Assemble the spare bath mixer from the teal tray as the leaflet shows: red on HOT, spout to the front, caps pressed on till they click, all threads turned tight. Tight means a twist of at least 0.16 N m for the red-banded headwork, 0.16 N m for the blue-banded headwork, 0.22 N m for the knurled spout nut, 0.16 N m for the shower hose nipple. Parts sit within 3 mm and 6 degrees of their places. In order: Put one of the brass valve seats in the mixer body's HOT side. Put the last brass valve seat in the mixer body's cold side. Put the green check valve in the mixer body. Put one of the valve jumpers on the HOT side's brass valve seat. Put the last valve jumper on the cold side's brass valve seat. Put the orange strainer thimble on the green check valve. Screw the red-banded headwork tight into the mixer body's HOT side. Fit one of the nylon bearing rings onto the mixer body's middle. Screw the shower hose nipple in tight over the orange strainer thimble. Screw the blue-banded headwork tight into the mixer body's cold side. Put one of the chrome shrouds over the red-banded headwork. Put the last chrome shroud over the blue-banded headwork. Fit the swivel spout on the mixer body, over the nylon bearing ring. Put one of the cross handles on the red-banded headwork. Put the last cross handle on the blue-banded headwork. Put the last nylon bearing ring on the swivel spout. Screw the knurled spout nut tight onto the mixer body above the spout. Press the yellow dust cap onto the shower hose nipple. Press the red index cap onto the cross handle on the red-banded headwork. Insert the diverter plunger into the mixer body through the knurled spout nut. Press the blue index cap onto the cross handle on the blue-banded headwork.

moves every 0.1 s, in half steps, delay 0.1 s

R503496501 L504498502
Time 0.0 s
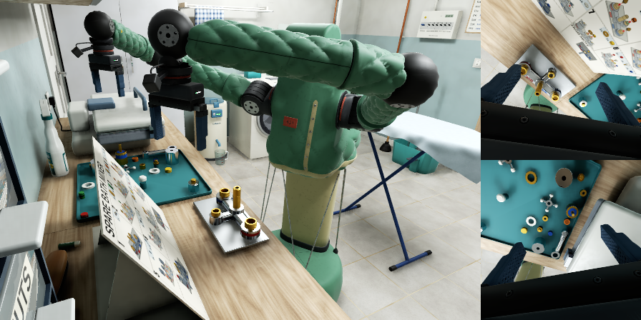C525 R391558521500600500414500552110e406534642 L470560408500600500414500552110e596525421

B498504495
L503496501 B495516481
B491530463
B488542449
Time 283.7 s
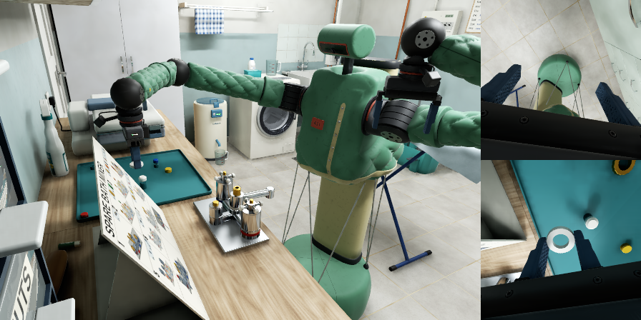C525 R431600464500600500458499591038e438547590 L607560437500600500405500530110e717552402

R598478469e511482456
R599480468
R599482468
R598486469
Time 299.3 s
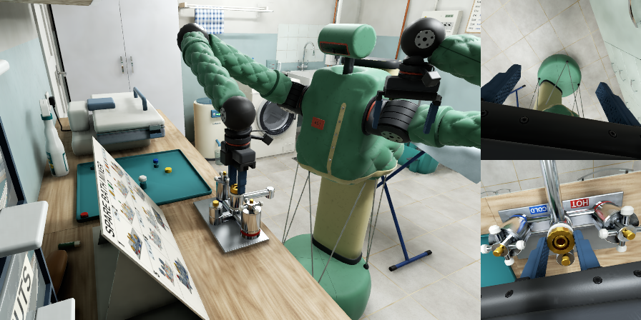C525 R503606439501600500531500405037e464510553 L606560438500600500405500530110e717552402

R501500502501602502500
R501500502500604500500
R501500502500600500500
R501500502500582500500
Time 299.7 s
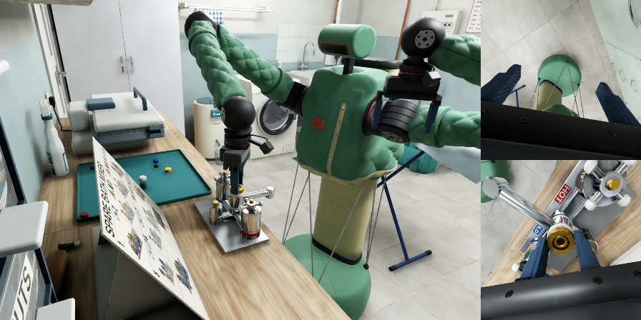C525 R503606439500600500457500410037e472501552 L607560438500600500405500530110e717552402

R501500502500560500500e530478479
R501500502500532500500
hold
R501500502500502500500
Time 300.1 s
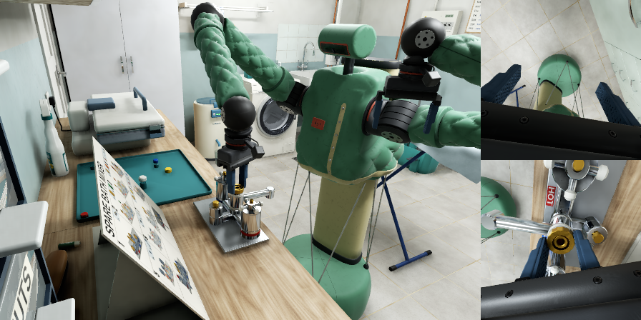C525 R503606439500600500433500425037e476497551 L607560438500600500405500530110e717552402

hold
hold
R501500502500498500510
R501500502500498500509
hold
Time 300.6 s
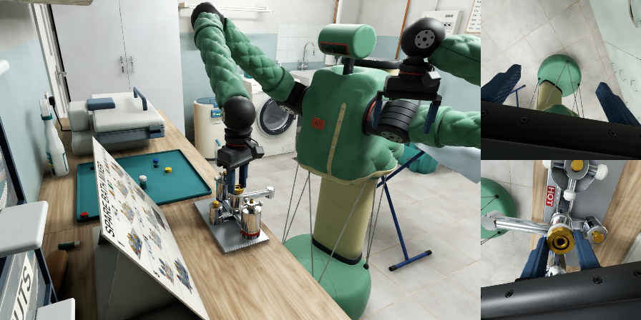C525 R503606439500600500433500426043e476497551 L607560438500600500405500530110e717552402

hold
R499496503500496500500
R501496504500478500500
R501496504500454500500
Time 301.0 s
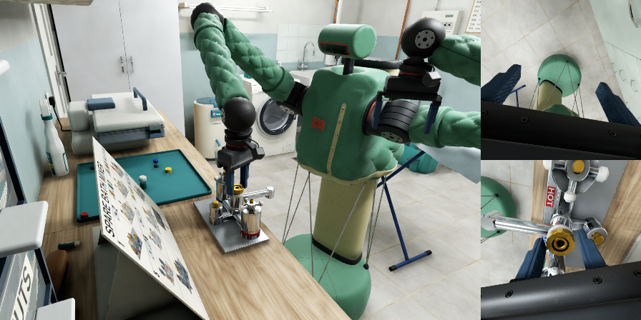C525 R503607438500600500439500421046e475498551 L607560437500600500405500530110e716552402

R498498504500426500500
R499498503499406498500
R499498503500396500500
R499498503498396501500e468552493
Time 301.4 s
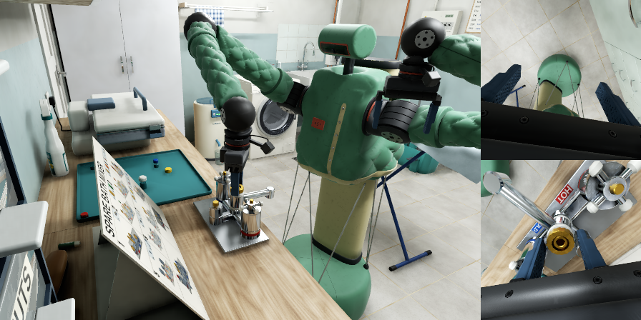C525 R502607438500600500499500400046e467507552 L606560438500600500405500530110e716552402

R502498503498394501500
R502496503500396500500
R499498503500394500500
R499498503500396500500e477548492
